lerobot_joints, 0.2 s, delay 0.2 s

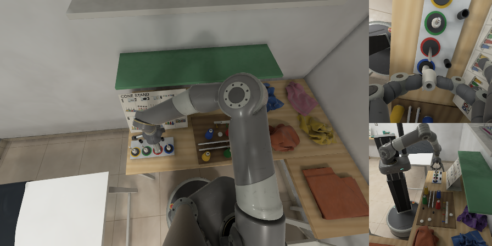R joints -60 61 53 105 -80 60 55, -28 524 169, 1 -1 -100, 28 96 -1, 19, tips 0 -24 157, 30 94 176, 0 18 159, -30 94 176. Torso joints 928. Base. Head 59 64. Camera -29 210 976, 23 37 -90, 86 -52 0
{"j1.pos": -60.0, "j2.pos": 60.5, "j3.pos": 52.6, "j4.pos": 104.9, "j5.pos": -79.7, "j6.pos": 59.7, "j7.pos": 55.0, "grip.pos": 12, "thumb_x.pos": 0.0, "thumb_y.pos": -24.2, "thumb_z.pos": 157.2, "index_x.pos": 30.3, "index_y.pos": 94.0, "index_z.pos": 175.9, "middle_x.pos": 0.0, "middle_y.pos": 17.8, "middle_z.pos": 159.2, "ring_x.pos": -30.3, "ring_y.pos": 94.2, "ring_z.pos": 175.9, "t1.pos": 928.3, "forward.pos": 0.0, "left.pos": 0.0, "turn_left.pos": 0.0, "pan.pos": 58.9, "tilt.pos": 64.1}

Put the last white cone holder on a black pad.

{"j1.pos": -62.1, "j2.pos": 61.5, "j3.pos": 52.8, "j4.pos": 103.8, "j5.pos": -80.0, "j6.pos": 59.4, "j7.pos": 56.3, "grip.pos": 3, "thumb_x.pos": 0.0, "thumb_y.pos": -20.2, "thumb_z.pos": 155.4, "index_x.pos": 30.3, "index_y.pos": 94.1, "index_z.pos": 175.8, "middle_x.pos": 0.0, "middle_y.pos": 10.5, "middle_z.pos": 156.1, "ring_x.pos": -30.3, "ring_y.pos": 94.3, "ring_z.pos": 175.8, "t1.pos": 929.3, "forward.pos": 0.0, "left.pos": 0.0, "turn_left.pos": 0.0, "pan.pos": 58.7, "tilt.pos": 64.1}
